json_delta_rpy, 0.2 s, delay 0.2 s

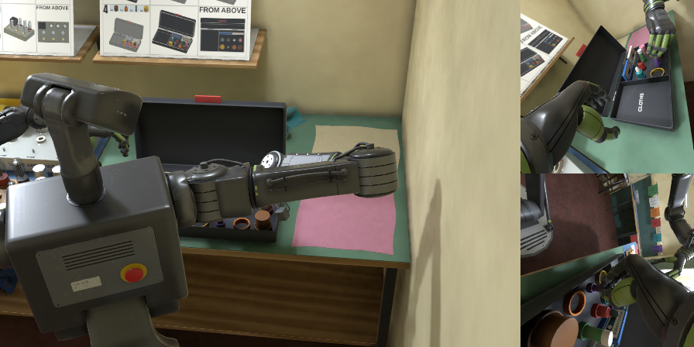R 272 -283 880, 51 12 -85, -13 99 6, 3, tips 14 36 124, 20 50 124, 3 58 126, -12 49 122, -28 51 110. L 449 -45 991, 2 -17 -98, -19 97 -17, 55, tips 15 -12 124, 21 -82 125, 4 -82 126, -13 -82 122, -28 -85 109. Base. Camera -879 -81 1953, 75 -20 -63, -29 -96 -4

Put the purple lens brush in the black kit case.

{"right": {"position": {"x": 0.2, "y": 0.1, "z": -4.8}, "grip": 0.00}}
